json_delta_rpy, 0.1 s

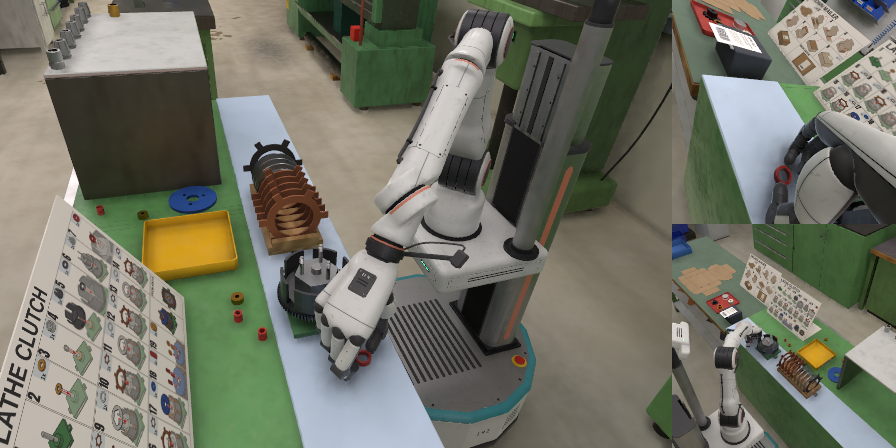R 495 432 832, -2 -1 -100, 82 57 -2, 17, tips 24 39 155, 24 93 155, 9 62 105, -14 57 94, -31 56 85. Base. Camera 718 904 1498, -27 -76 -59, -95 31 4

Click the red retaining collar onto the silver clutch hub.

{"arm": {"position": {"x": 0.7, "y": 0.2, "z": 6.1}, "index": {"index_x": 0.3, "index_y": 1.1, "index_z": -0.1}}}
